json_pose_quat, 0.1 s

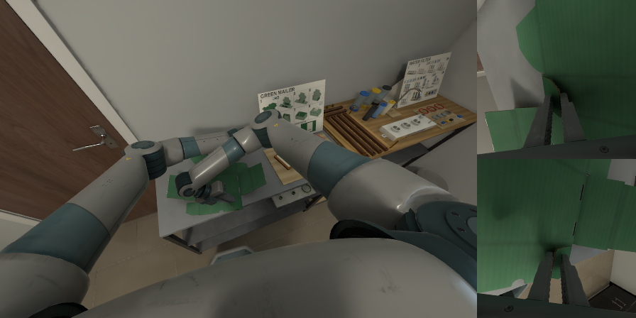R 397 -54 23, -5 -57 -82, -7 -81 57, 15. L 589 32 24, 5 57 -82, -6 -82 -57, 15. Base. Head -14 54. Camera 124 -19 737, 56 -14 -81, -25 -97 0
{"right": {"position": [0.397, -0.054, 0.023], "rotation": [0.301, 0.953, -0.043, -0.013], "gripper": 0.015}, "left": {"position": [0.589, 0.032, 0.024], "rotation": [0.300, -0.953, 0.038, -0.013], "gripper": 0.015}, "base": [0.000, 0.000, 0.000], "head": [-0.251, 0.949]}

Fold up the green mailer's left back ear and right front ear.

{"right": {"position": [0.397, -0.048, 0.015], "rotation": [0.285, 0.958, -0.041, -0.013], "gripper": 0.006}, "left": {"position": [0.588, 0.025, 0.016], "rotation": [0.284, -0.958, 0.038, -0.011], "gripper": 0.006}}
